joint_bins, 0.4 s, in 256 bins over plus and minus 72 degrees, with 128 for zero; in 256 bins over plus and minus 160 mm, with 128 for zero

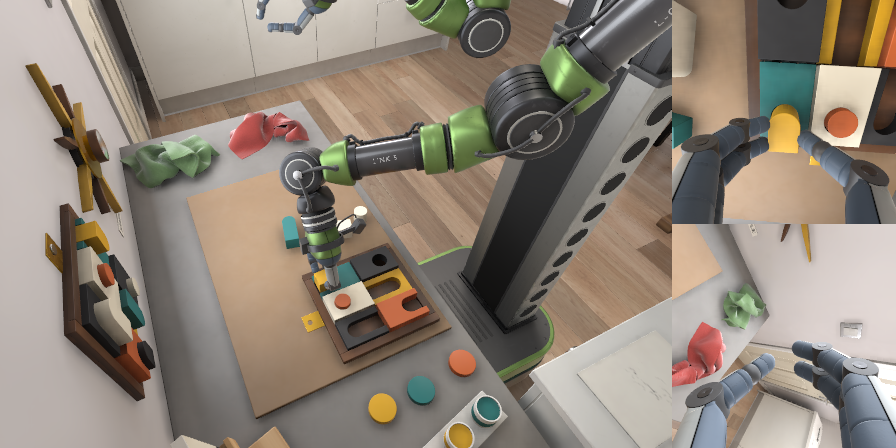R joints 25 -10 141 0 -110 0, 456 -398 1162, 78 -37 -50, 45 -22 87, 17, tips 0 -17 145, 12 16 146, -12 17 147. L joints -29 25 51 -33 -94 -60, 531 36 843, -1 -4 -100, 4 100 -4, 26, tips 0 22 145, 12 -22 146, -12 -21 147. Torso joints 778. Base. Camera 700 478 1542, -27 -60 -76, -91 42 -1

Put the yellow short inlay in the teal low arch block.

128 128 128 128 128 128 34 128 128 128 128 128 128 128 128 128 128 129 123 128 131 130 22 128 128 128 128 128 128 128 128 128 128 128 128 128
